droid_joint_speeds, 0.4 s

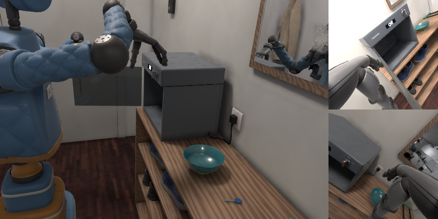R joints 108 33 -75 115 -113 98 -103, 498 -102 1211, 11 0 -99, 99 0 11, 96, tips 17 -13 122, 29 106 123, 6 107 125, -18 107 121. L joints -7 45 49 123 80 -91 -15, 366 467 1045, 15 -13 -98, -93 33 -19, 96, tips 17 13 122, 29 -106 123, 6 -107 124, -18 -107 121. Torso joints 385. Camera 261 -1031 1429, 29 87 -39, 95 -30 5

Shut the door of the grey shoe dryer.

[0.00, 0.00, 0.00, 0.00, 0.00, 0.00, 0.00, 0.00, 0.000, 0.000, 0.000, 0.000, 0.000, 0.000, 0.000, 0.000, 0.000, 0.000, 0.000, 0.000, -0.09, -0.44, -0.15, 0.50, -0.01, 0.25, -0.10, 0.00, 0.000, 0.000, 0.000, 0.000, 0.000, 0.000, 0.000, 0.000, 0.000, 0.000, 0.000, 0.000, 0.000]
